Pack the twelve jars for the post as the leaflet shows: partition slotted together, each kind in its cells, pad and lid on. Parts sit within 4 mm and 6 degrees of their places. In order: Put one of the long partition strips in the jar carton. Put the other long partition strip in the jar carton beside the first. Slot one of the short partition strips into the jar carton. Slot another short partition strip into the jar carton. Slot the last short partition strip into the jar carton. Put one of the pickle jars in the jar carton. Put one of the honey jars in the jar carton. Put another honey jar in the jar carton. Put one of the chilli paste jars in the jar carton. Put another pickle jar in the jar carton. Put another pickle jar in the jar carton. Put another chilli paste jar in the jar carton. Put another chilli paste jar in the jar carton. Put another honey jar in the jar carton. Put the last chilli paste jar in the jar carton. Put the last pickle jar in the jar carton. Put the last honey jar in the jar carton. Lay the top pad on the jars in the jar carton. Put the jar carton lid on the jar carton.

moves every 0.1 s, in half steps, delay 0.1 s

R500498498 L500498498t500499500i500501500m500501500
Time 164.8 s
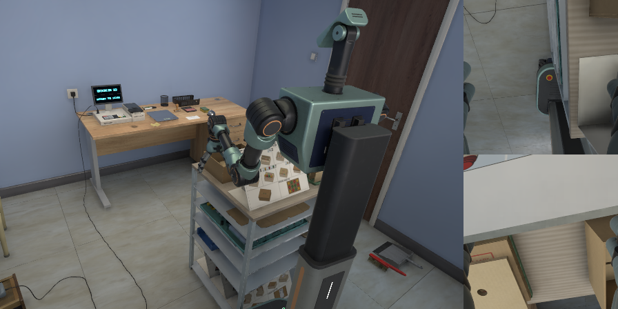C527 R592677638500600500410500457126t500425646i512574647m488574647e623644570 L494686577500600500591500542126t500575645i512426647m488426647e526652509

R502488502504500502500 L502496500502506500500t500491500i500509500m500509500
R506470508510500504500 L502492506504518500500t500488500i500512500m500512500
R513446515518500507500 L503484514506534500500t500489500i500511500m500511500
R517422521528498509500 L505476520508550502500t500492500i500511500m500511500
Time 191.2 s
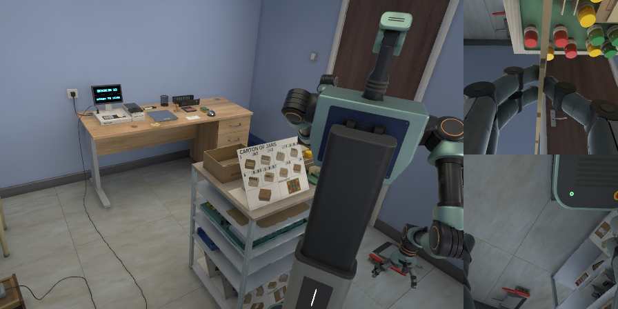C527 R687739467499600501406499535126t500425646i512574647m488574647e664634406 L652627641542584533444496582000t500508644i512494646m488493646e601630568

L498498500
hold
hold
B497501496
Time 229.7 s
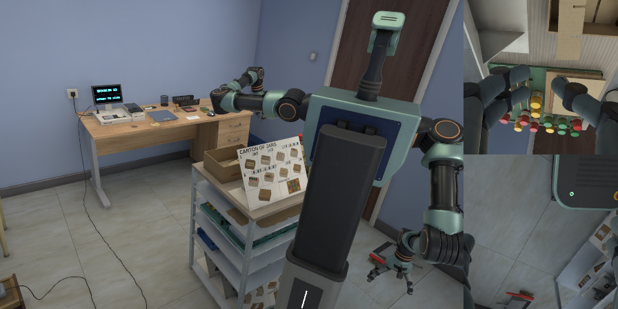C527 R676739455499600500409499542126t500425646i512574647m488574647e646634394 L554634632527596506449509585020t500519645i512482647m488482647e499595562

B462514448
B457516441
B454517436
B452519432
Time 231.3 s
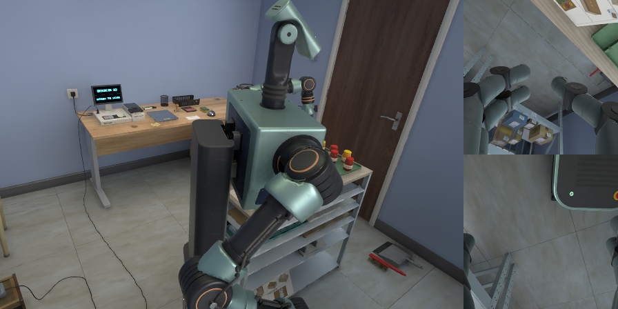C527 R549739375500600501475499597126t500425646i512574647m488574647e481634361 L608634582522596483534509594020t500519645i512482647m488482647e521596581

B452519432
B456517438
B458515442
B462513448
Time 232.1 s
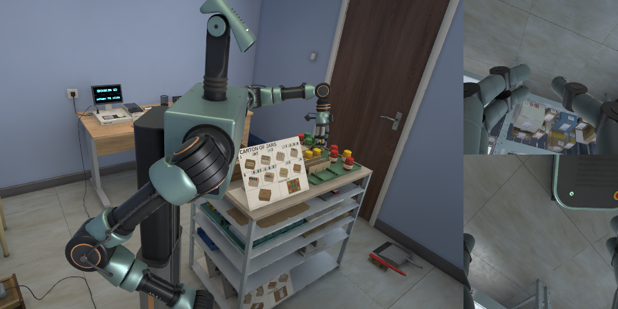C527 R491739379501600501509499600126t500425646i512574647m488574647e425634386 L615634554515596477563509577020t500519645i512482647m488482647e531596582

B488504483
B493502491
B497501497
B495503499
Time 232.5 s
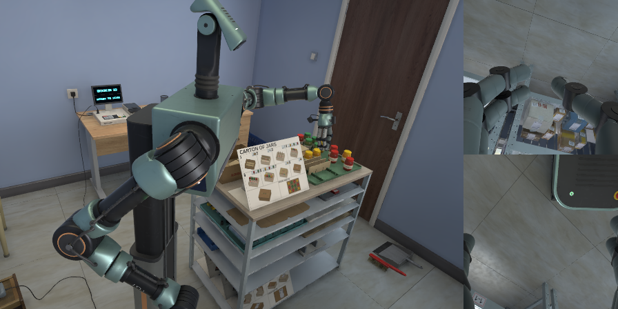C527 R484739381501600501513499599126t500425646i512574647m488574647e419634389 L615634551514596476566509575020t500519645i512482647m488482647e532596582

B489508497
B482513495
B476517494
B470521492
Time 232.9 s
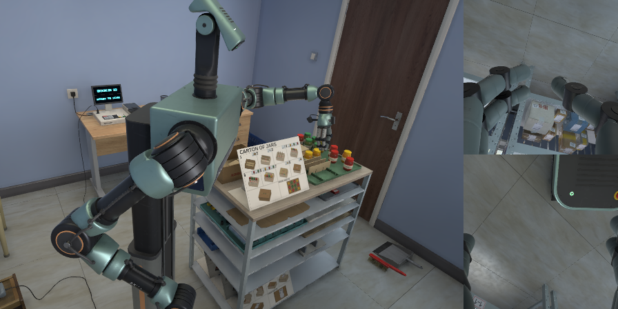C527 R479739385500600501514499599126t500425646i512574647m488574647e413634396 L613634553513596476567509574020t500519645i512482647m488482647e528595588

B464525490
B460528489
B456531488
B452534487
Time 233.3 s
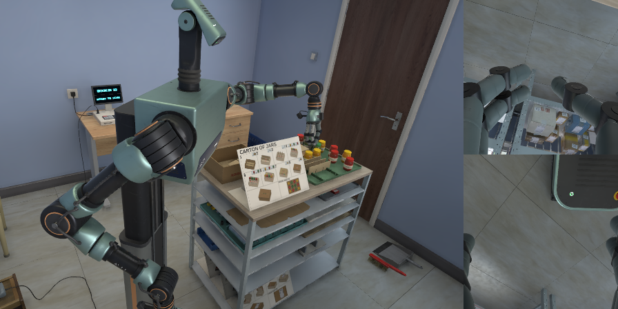C527 R463739400500600501517499599126t500425646i512574647m488574647e397634414 L602634564513596476569509572020t500519645i512482647m488482647e518596601

B449537485
B446539484
B445539485
B442541485
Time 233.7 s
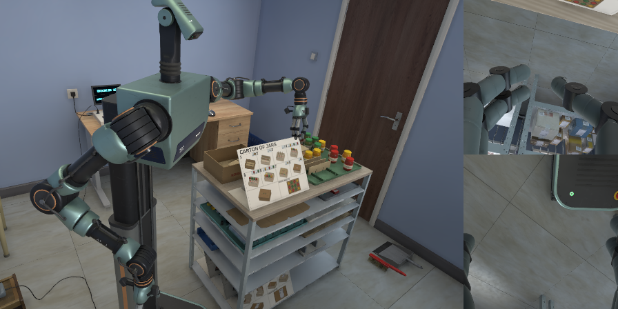C527 R442739421500600501521499598126t500425646i512574647m488574647e376634439 L588634579511596475572509569020t500519645i512482647m488482647e506596620

B442541484
B444540484
B445540484
B445540484
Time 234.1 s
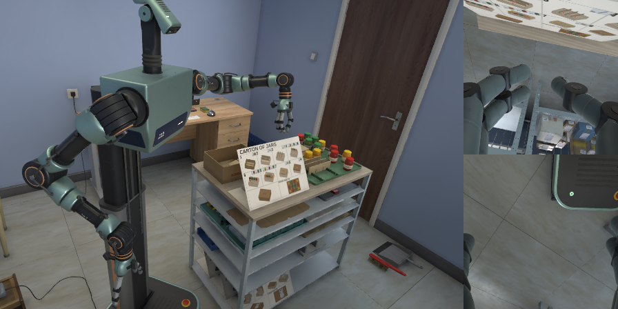C527 R420739446501600501526499597126t500425646i512574647m488574647e355634467 L573634597510596474575509565020t500519645i512482647m488482647e494596642

B447537485
B450535487
B452534487
B458530488
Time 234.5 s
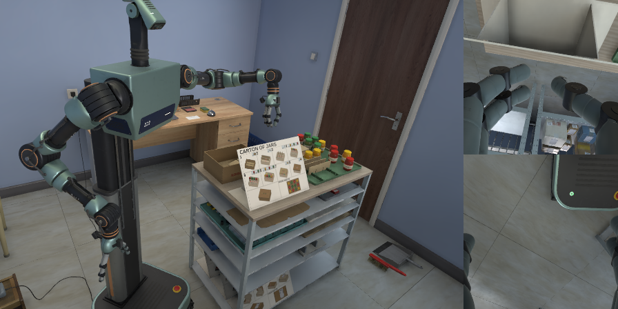C527 R401739470501600501530499595126t500425646i512574647m488574647e337634493 L561634614509596474578509562020t500519645i512482647m488482647e483596661

B463526490
B468523491
B472520492
B478515494
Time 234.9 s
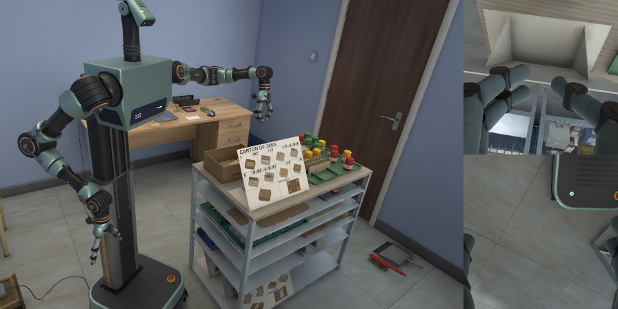C527 R388739487501600501533499594126t500425646i512574647m488574647e326634510 L552634625508596473580509559020t500519645i512482647m488482647e477596674

B484511496
B490507497
L502498494500500500500
B496501495
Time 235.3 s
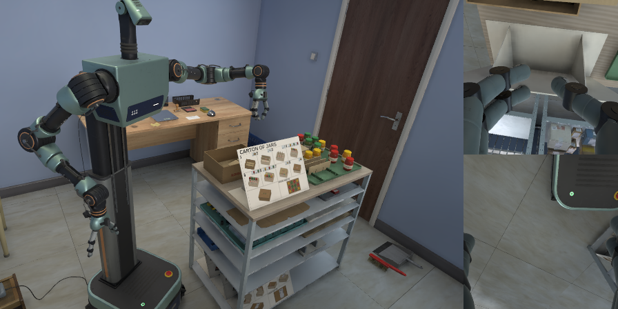C527 R383739493501600500535499594126t500425646i512574647m488574647e323634516 L549634630508596473581509558020t500519645i512482647m488482647e475596679

B492503489
B485507481
B479509473
B473512465
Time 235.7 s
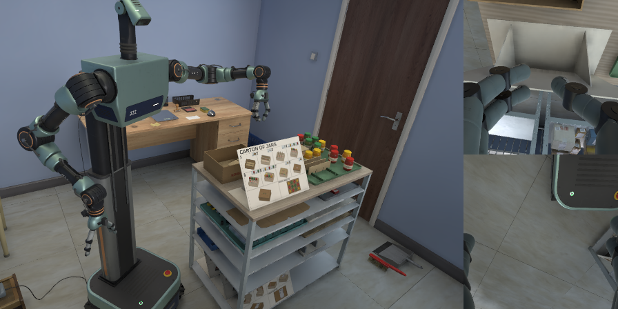C527 R378739496500600501538499592126t500425646i512574647m488574647e316634524 L550634625507596473583510555020t500519645i512482647m488482647e477595679

B468515459
B463517452
B459518447
B454521439
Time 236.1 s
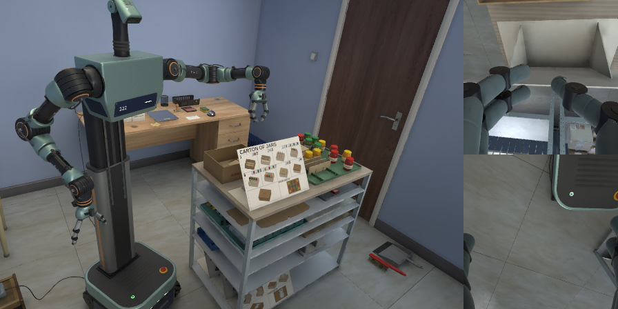C527 R358739512501600501550499586126t500425646i512574647m488574647e300634549 L545634617503596472590509543020t500519645i512482647m488482647e481595679

B452523436
B447526430
B445527428
B441529422
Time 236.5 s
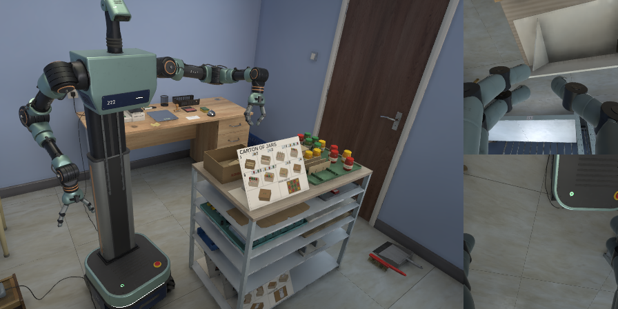C527 R333739539501600501567499574126t500425646i512574647m488574647e283634589 L538634604498596472597509524020t500519645i512482647m488482647e488595678

B441529422
B440530419
B439531418
B438531418
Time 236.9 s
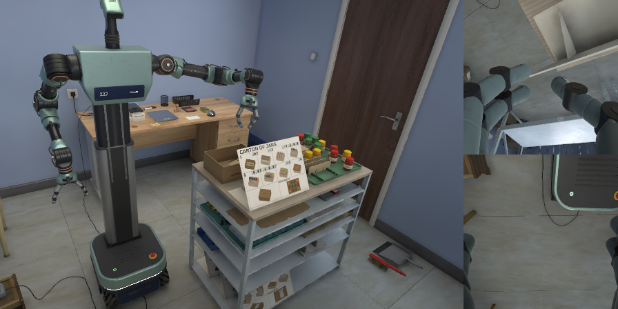C527 R311739578501600500583499556126t500425646i512574647m488574647e275634638 L525634592491596474600509500020t500519645i512482647m488482647e495596675

B437531417
B438531418
B440530420
B442529422
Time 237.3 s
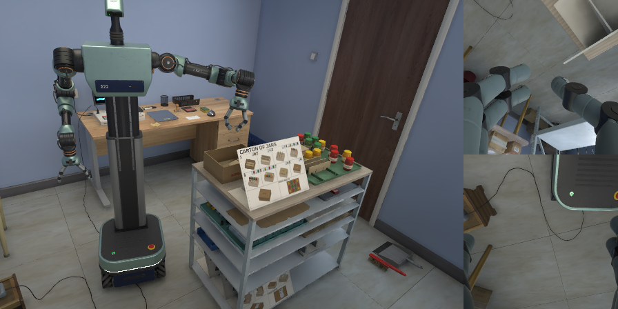C527 R299739622501600500594499534126t500425646i512574647m488574647e279634689 L510634582485596477596509475020t500519645i512482647m488482647e501596670

B445527426
B448525431
B451523435
B455522440
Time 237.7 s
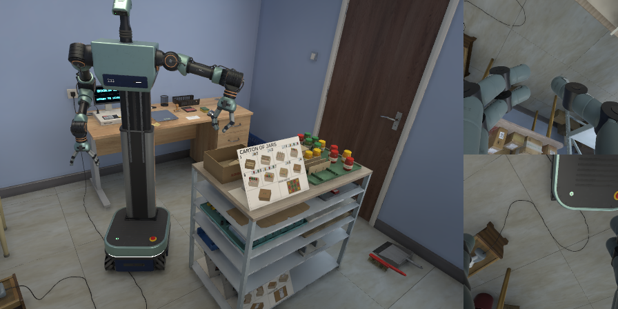C527 R298739663501600500599499512126t500425646i512574647m488574647e292634732 L495634577480596481589509454020t500519645i512482647m488482647e505596665

B459519446
B463517451
B468514458
B473512465
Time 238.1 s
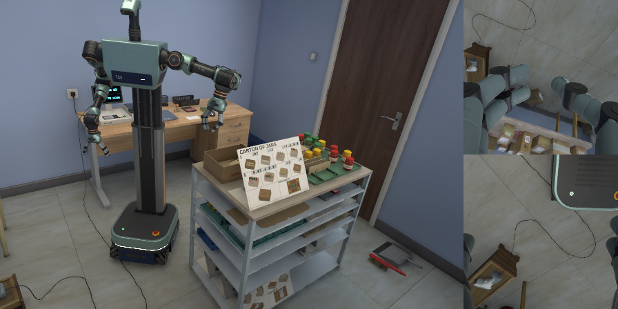C527 R302739691501600499600499496126t500425646i512574647m488574647e307634759 L483634576477596484580509441020t500519645i512482647m488482647e507596661

B479509473
B485507480
B490504487
hold
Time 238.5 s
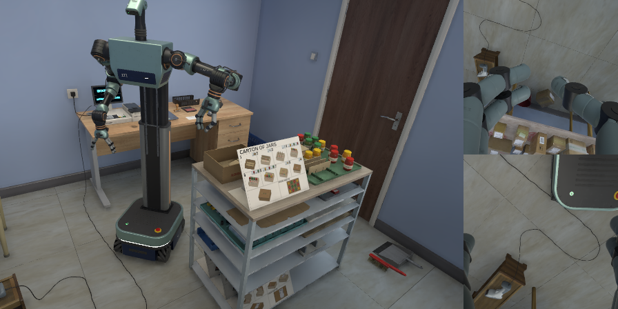C527 R307739705501600499599499488126t500425646i512574647m488574647e315634770 L478634576476596486575509435020t500519645i512482647m488482647e508596659

B496502498
B491505498
B484510495
B477514493
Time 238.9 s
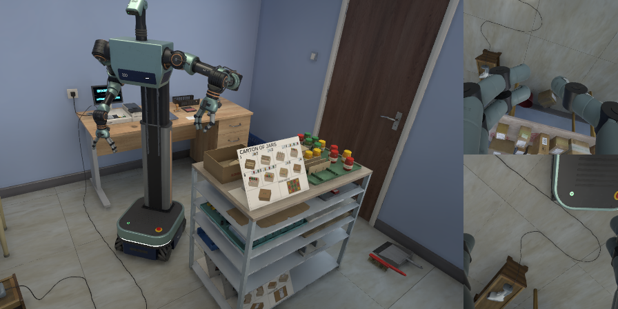C527 R308739707501600500599499487126t500425646i512574647m488574647e318634773 L478634576476596487575509434020t500519645i512482647m488482647e511595661

B471518491
B466521490
B460525487
B456527486
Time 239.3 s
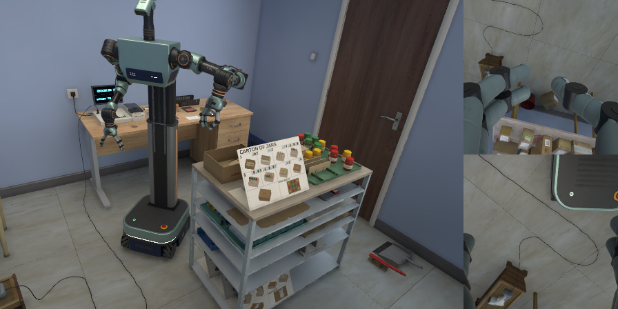C527 R319739722501600500599499484126t500425646i512574647m488574647e332634788 L485634585476596487573509432020t500519645i512482647m488482647e521595669

B451530485
B448532484
B444534482
B442536481
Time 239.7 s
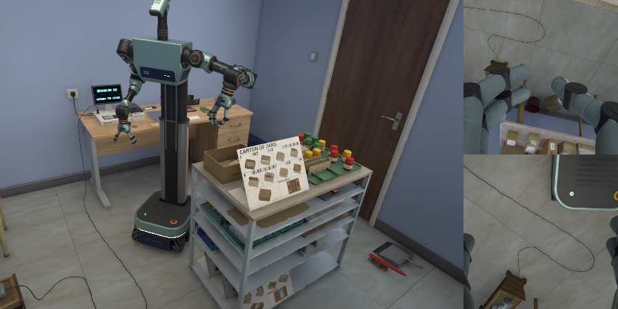C527 R337739743501600500598499480126t500425646i512574647m488574647e354634809 L496634598475596488569509429020t500519645i512482647m488482647e537595681

B441537481
B440537481
B439537481
B440537481
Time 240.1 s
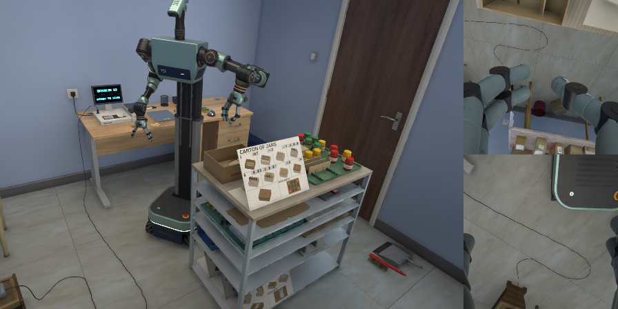C527 R361739767501600500597499474126t500425646i512574647m488574647e381634833 L511634614474596490565509425020t500519645i512482647m488482647e556596694

B443536482
B442536482
B445534483
B450531484
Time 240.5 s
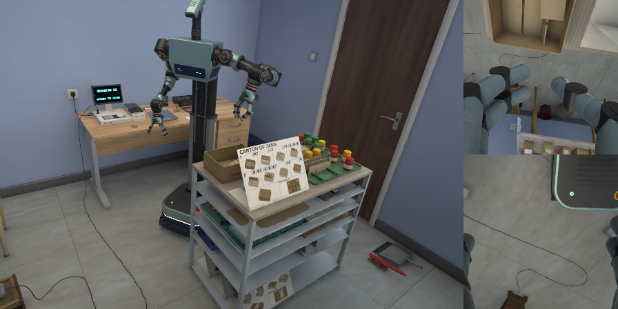C527 R384739790501600499595499469126t500425646i512574647m488574647e408634854 L526634628474596491561509421020t500519645i512482647m488482647e575595706

B454528485
B458525487
B463522488
B469519490
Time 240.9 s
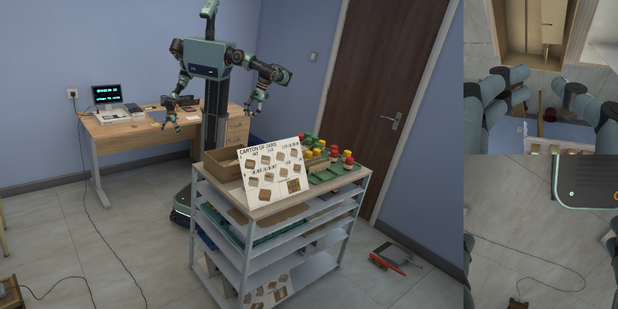C527 R404739806500600499594499465126t500425646i512574647m488574647e429634868 L539634639473596492557509419020t500519645i512482647m488482647e590595713

B475516492
B481512494
B487508496
B494504498
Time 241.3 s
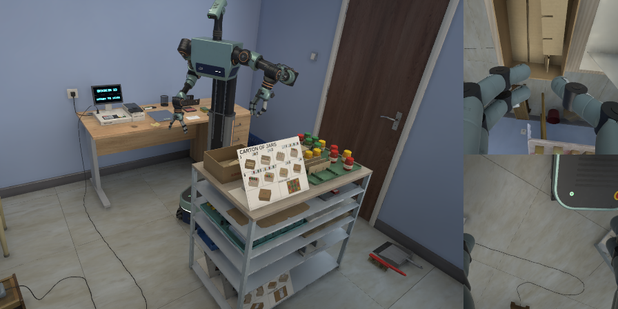C527 R414738815500600499593499462126t500425646i512574647m488574647e439634875 L546634644473596493555509417020t500519645i512482647m488482647e597595717

hold
hold
hold
hold
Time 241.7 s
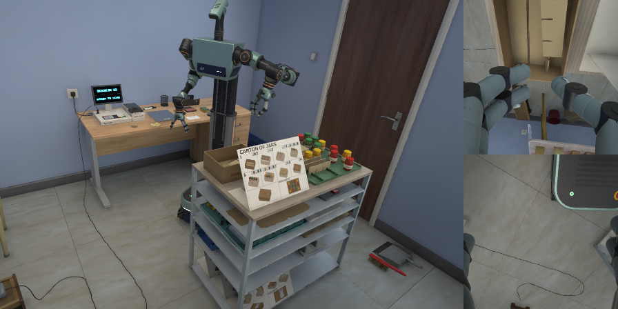C527 R415739815501600499593499462126t500425646i512574647m488574647e440634875 L545634644473596493555509417020t500519645i512482647m488482647e597595717

hold
hold
hold
hold
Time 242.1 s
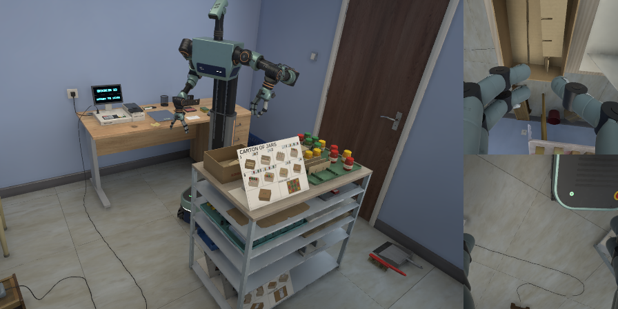C527 R415739815501600499593499462126t500425646i512574647m488574647e440634875 L546634644473596493555509417020t500519645i512482647m488482647e597595717

L502514506500502492500
L507534514501502484500
L511552520499502476500
L513560523497504470500
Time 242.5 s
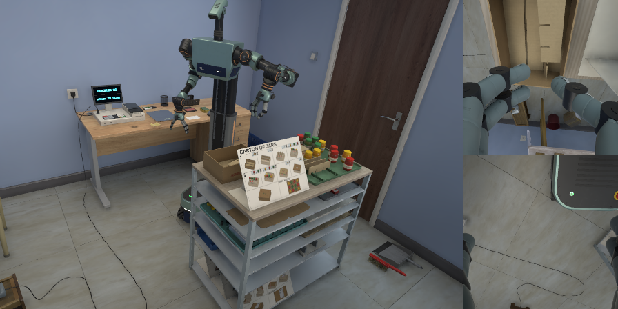C527 R415739815501600500593499462126t500425646i512574647m488574647e440634875 L547640646481598493555505417020t500519645i512482647m488482647e597598718

L511566524495506470500
L509570526493506468500
L505568526491504468500
L501570526485504469500
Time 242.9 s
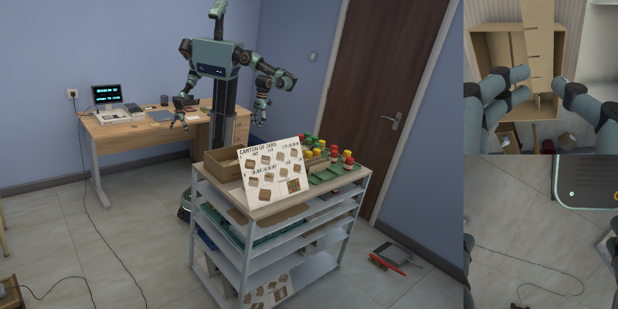C527 R415739815501600499593499462126t500425646i512574647m488574647e440634875 L550655651504599490551489415020t500519645i512482647m488482647e594610720

L495572526479504471500
L489570528473502471500
L483560527467496475500
L481550527461492478500
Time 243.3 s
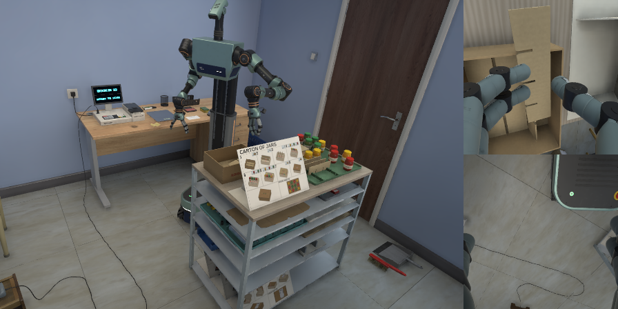C527 R415739815501600500593499462126t500425646i512574647m488574647e440634875 L549671656524593473545465418020t500519645i512482647m488482647e588630730

L485534525459488480500
L493524524459486482500
L505518524461484480500
L515516525463482478500
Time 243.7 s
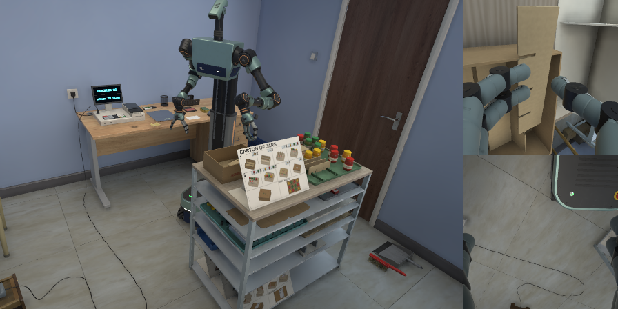C527 R415739815501600499593499462126t500425646i512574647m488574647e440634875 L547678660540577450545436437020t500519645i512482647m488482647e574648750

L521518523467484473500
L523524523471490467500
L519532521477498463500
L515540517486504461500
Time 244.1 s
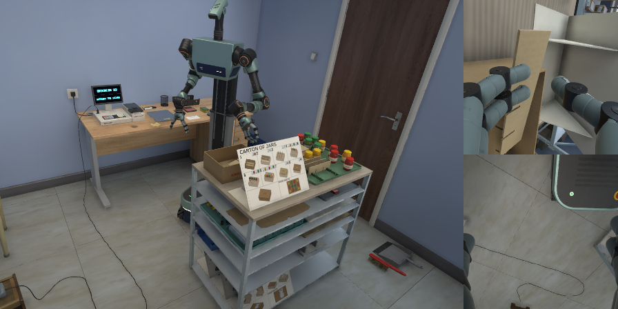C527 R415739815501600499593499462126t500425646i512574647m488574647e440634875 L552682665559554440534416458020t500519645i512482647m488482647e560656768

L510538510493508470500
L506536506497510478500
L504530502501510482500
L502526502503510486500
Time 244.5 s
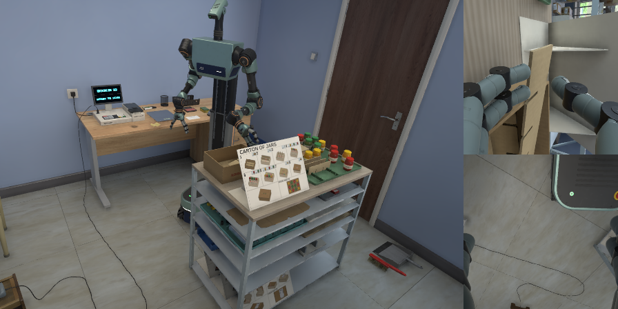C527 R415739815501600499593499462126t500425646i512574647m488574647e440634875 L554690667565538434513409460020t500519645i512482647m488482647e554657775

L500516502500506492500
hold
hold
hold
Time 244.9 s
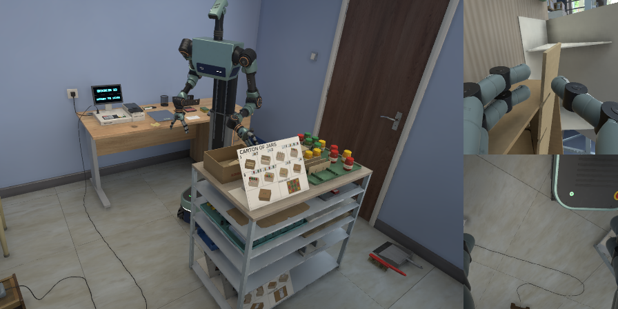C527 R415739815501600499593499462126t500425646i512574647m488574647e440634875 L554693668564535432507409460020t500519645i512482647m488482647e554657776

hold
hold
L502500498
L502500496
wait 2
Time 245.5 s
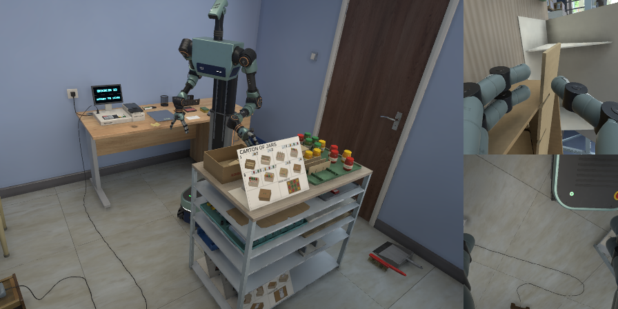C527 R415739815501600499593499462126t500425646i512574647m488574647e440634875 L554693667564535432507409460020t500519645i512482647m488482647e554657775

hold
L504498492
L511498482
L513500477502500500500
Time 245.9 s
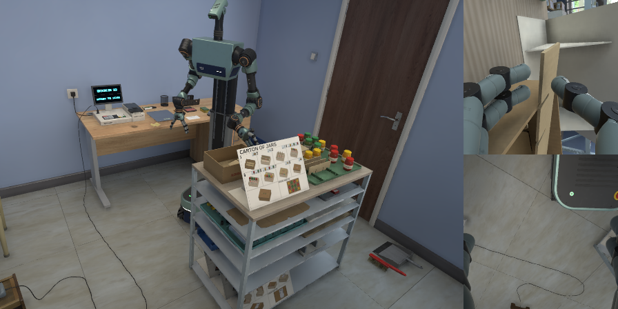C527 R415739815501600499593499462126t500425646i512574647m488574647e440634875 L555693665564535432507409460020t500519645i512482647m488482647e555657773

L513500477
L513500479502500502500
L511498480t500497500i500503500m500503500
L506496488t500496499i500504499m500503499
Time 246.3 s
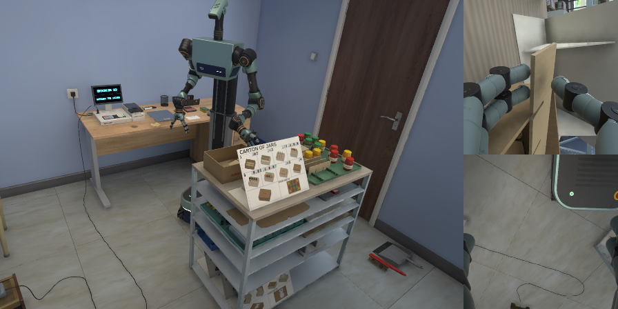C527 R415739815501600499593499462126t500425646i512574647m488574647e440634875 L558693660564536432508409459019t500518645i512483647m488483647e558656768

L502494496t500497500i500503500m500503500
L500494500t500496499i500503499m500503499
L500494502t500490496i500508497m500508497
Lt500496500i500504500m500504500
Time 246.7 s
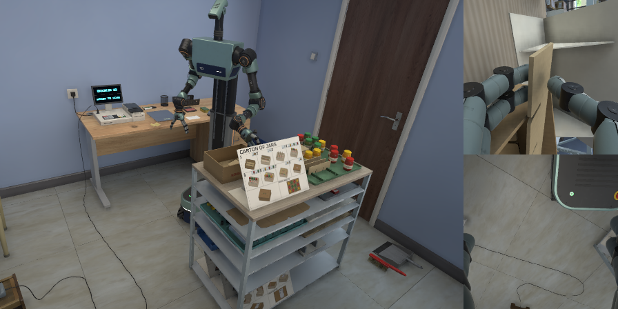C527 R415739815501600499593499462126t500425646i512574647m488574647e440634875 L558692660564537432508409459008t500512644i512487646m488487645e559656767

hold
L500498500t500505503i500501502m500496502
Li500503501
Li500504500
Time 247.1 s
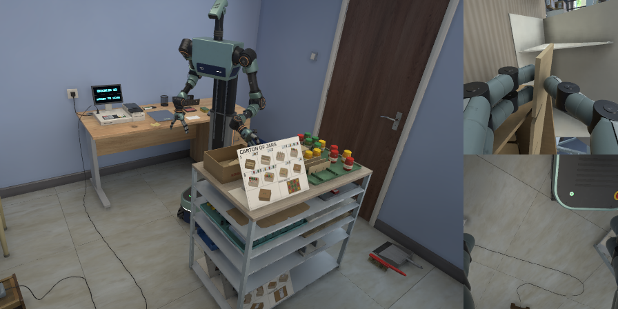C527 R415739815501600499593499462126t500425646i512574647m488574647e440634875 L558692660564537432508409458008t500513646i512490647m488487647e559656768

Lt500502500i500505500
Lt500491497i500505498m500506498
Lt500481491i500512494m500514494
Lt500501500i500501500m500505500
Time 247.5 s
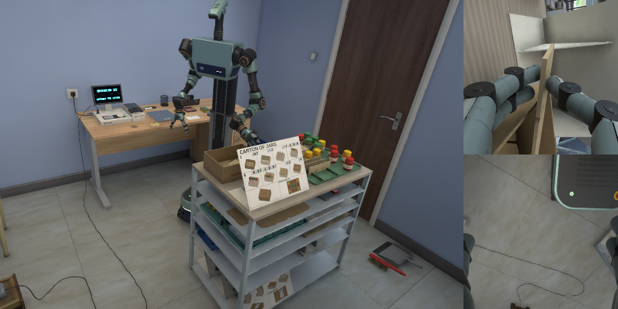C527 R415739815501600499593499462126t500425646i512574647m488574647e440634875 L558692660564536432508409459000t500510644i512494646m488491645e559656768

Lt500502501i500501500m500497502
Lt500491497i500508497m500503499
Lt500479489i500515492m500512493
Lt500474485i500520489m500518491
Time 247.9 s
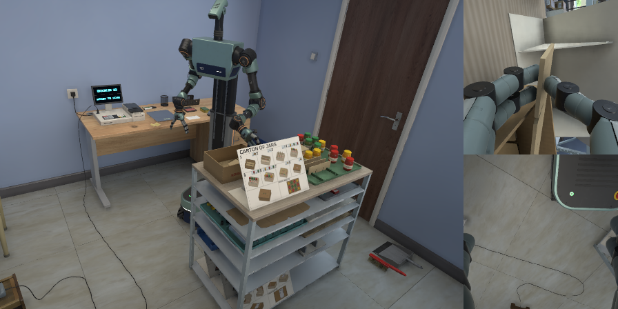C527 R415739815501600499593499462126t500425646i512574647m488574647e440634875 L558692660564536432508409459000t500509644i512494647m488492645e559656768

L500496500t500477486i500521488m500516492
L500488500
L500478500504500502500
L502468500510500508500i500521489
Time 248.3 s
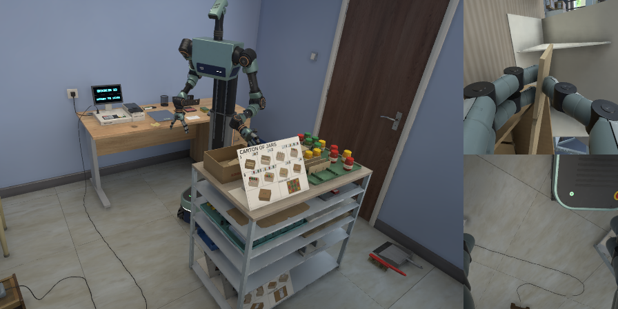C527 R415739815501600499593499462126t500425646i512574647m488574647e440634875 L558690660564538433508410458000t500508644i512494646m488492645e560656767

L500460500515502515500
L494452498521502519500
L488444496527504525500
L482444493531504527500
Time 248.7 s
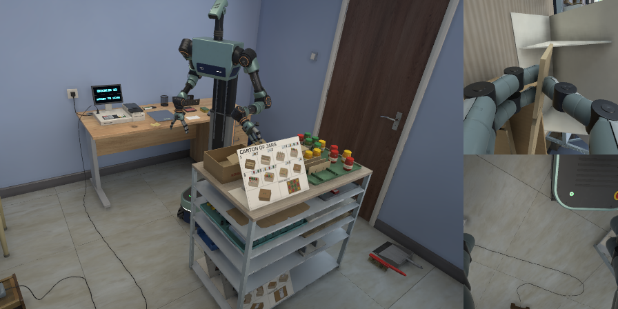C527 R415739815501600499593499462126t500425646i512574647m488574647e440634875 L557680660556556439520419444000t500508644i512494646m488492645e572650758

L478454495533504527500
L478468495533504527500
L478480495533504525500
L476490495533504525500
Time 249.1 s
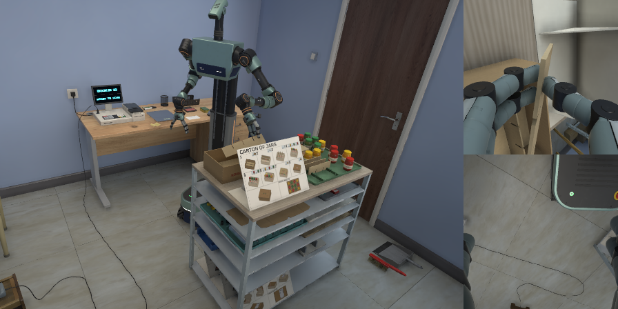C527 R415739815501600499593499462126t500425646i512574647m488574647e440634875 L552674659541579453531440426000t500508644i512495646m488492645e585638741

L476496495533504527500
L476502495533502527500
L476508493533502525500
L474514493533504525500
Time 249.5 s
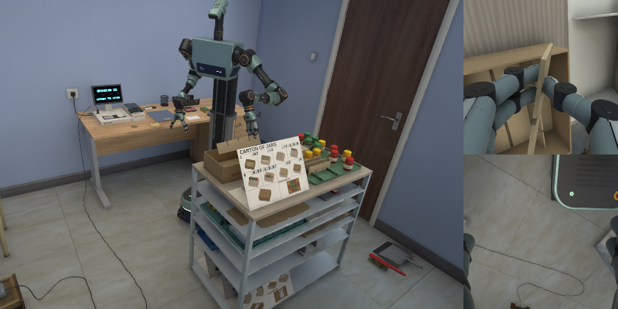C527 R415739815501600499593499462126t500425646i512574647m488574647e440634875 L547675658523594474539467414000t500508644i512495646m488492645e586631731

L474516495533504525500
L476518493533504525500
L476516493533504525500
L478512495527504521500
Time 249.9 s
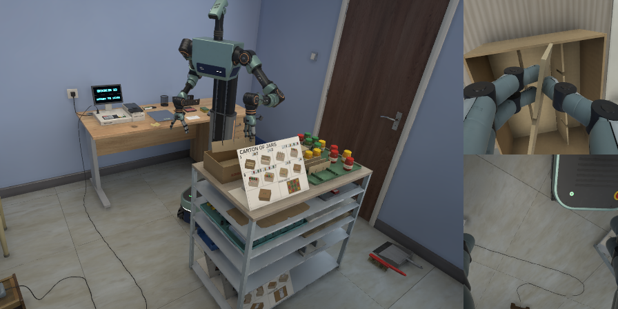C527 R415739815501600499593499462126t500425646i512574647m488574647e440634875 L541679657504600499539497408000t500508644i512495646m488492645e580633724

L482506497519502515500
L490502500510502508500
L498498502
L500498504500500500500
